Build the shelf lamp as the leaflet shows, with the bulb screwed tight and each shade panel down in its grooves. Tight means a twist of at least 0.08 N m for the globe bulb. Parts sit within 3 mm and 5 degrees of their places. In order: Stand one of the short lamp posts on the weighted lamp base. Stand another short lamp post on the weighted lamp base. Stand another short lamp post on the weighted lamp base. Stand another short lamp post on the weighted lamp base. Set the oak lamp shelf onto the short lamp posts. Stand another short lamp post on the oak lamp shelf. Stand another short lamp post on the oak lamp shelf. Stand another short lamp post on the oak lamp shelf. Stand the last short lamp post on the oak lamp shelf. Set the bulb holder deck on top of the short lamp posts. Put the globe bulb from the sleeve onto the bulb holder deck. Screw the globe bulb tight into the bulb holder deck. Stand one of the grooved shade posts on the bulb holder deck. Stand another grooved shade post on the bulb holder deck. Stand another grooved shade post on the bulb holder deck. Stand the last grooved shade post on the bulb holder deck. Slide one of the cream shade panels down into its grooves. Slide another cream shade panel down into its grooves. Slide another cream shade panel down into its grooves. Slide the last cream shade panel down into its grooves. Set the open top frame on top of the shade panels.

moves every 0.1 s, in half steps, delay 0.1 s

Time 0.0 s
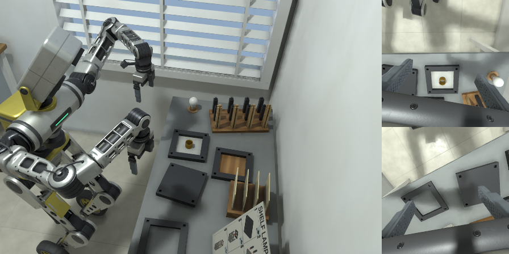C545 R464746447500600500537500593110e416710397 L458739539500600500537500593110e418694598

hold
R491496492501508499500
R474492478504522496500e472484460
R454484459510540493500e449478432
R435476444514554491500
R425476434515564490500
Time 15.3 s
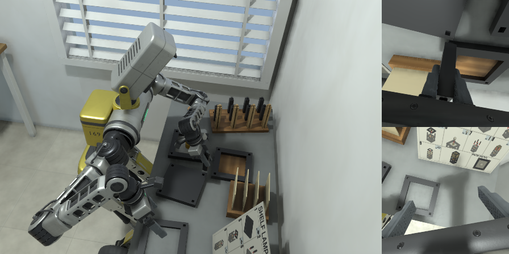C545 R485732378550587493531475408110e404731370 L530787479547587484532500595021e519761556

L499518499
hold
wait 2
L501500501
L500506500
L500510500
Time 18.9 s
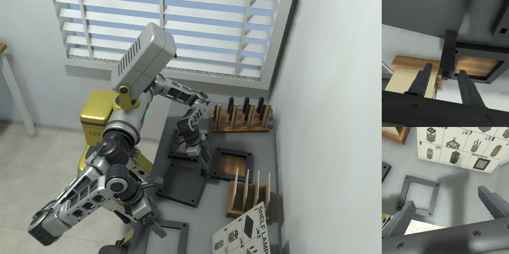C545 R485732378550587493531475408110e403731370 L530781480547586483533500594046e522756555

L513434573509526505500e518404594
L518454594510534507500e485434623
L520468604509538508500e456458637
L520476607509540508500
L520476607510540507500
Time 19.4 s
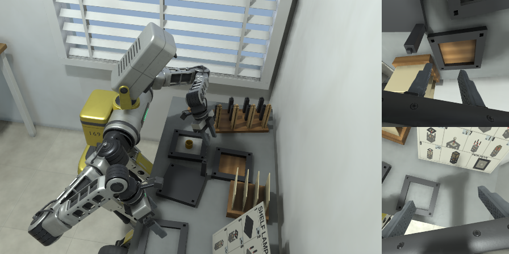C545 R485732379550587493531475408110e403731370 L534768504536590477560496580046e516739586

L520476607512540508500
L521476608512538508500
L521476608512540508500
L520476610512540508500
L518476608510540507500
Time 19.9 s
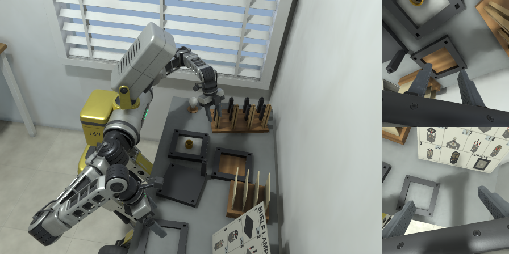C545 R485732378550587493531475408110e403731370 L539762530522594476583495556046e499732605

L518476608510540507500
L520478610512540508500
L521482608513540507500
L521504606511538505500
L518532597510536507500
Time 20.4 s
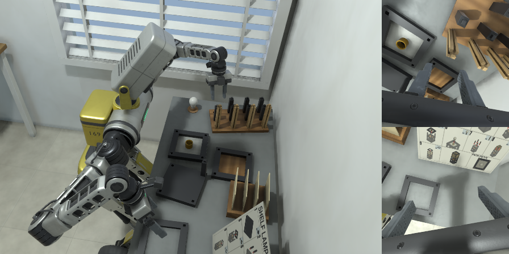C545 R485732378550587493531475408110e403731370 L543757559507597479597497522046e486727613

L512570569509524505500
L507592537504514501500
L503586514503506500500
L502564504
L500534500
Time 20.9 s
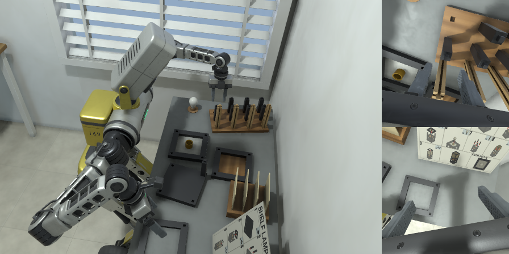C545 R485732379550587493531475408110e403731370 L545775572501598482600500506046e481728615

hold
L500500500
hold
L500502500
L500516500
L499530499500498500500
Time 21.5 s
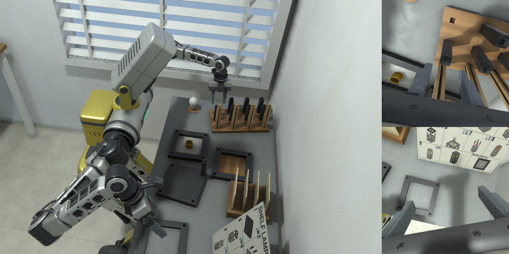C545 R485732378550587493531475408110e404731370 L545779572501598483600500506046e481728615

L499546499
L500554500
L500558500
L500556500
L501546499
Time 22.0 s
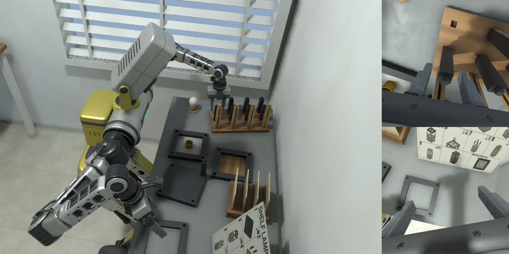C545 R485732378550587493531475408110e404731370 L545793572501598483600500507046e481731615

L500534500
L500518500
L500506500
hold
L500500500500500500460
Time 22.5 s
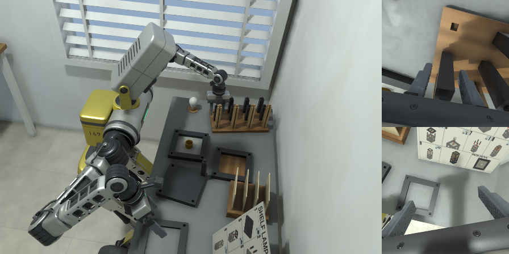C545 R485732378550587493531475408110e404731370 L545798572501598483600500507046e481732614

L500500500500500500460
L500500500500500500460
L500500500500500500479
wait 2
L500480500
L496458499499502499500
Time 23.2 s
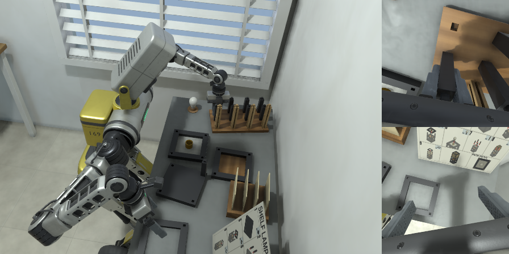C545 R485732378550587493531475408110e404731370 L545798572501598483600500507021e481732614

L476436496496514496500
L452424487494528494500
L438422469493540493500
L436430448493546496500
L440444427494548497500
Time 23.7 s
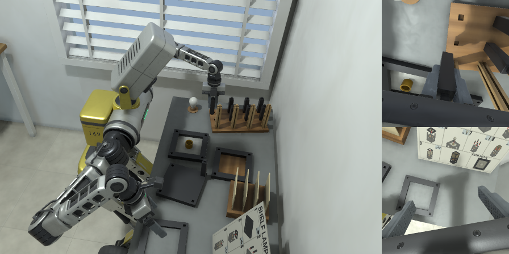C545 R485732378550587493531475408110e404731370 L535780567502598478599495485021e473724617

L442454412497548497500
L445460407497550497500
L445462407497550497500e557522480
L445470407499552499500e573524470
L444478405499554499500e585528460
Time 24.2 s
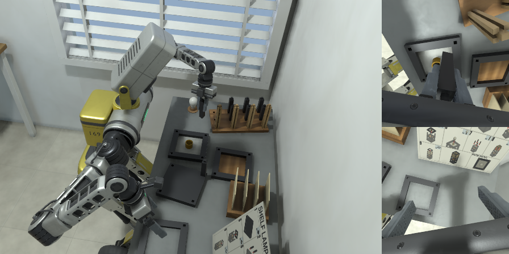C545 R485732379550587493531475408110e403731370 L520768544494597477582491443021e485728613

L444490405499558499500
L442502407501560499500
L442516407504562498500
L442530410504562498500
L447542414504562498500
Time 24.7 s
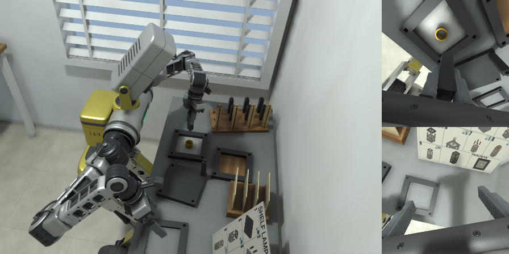C545 R485732379550587493531475408110e404731370 L507767521486598484545492411021e506736598

L450552419506562497500e568528385
L451560423506560497500e553516383
L454564426506558497500e541520384
L459560436506554497500
L466552446504546498500e516516408
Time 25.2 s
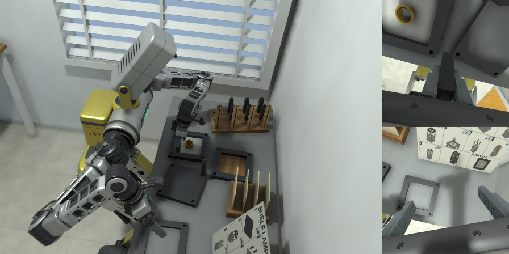C545 R485732378550587493531475408110e404731370 L493783498483598501485498401021e526745562

L479540467503528500500e510500449
L494530489e504492484
L500516500
hold
L500500500
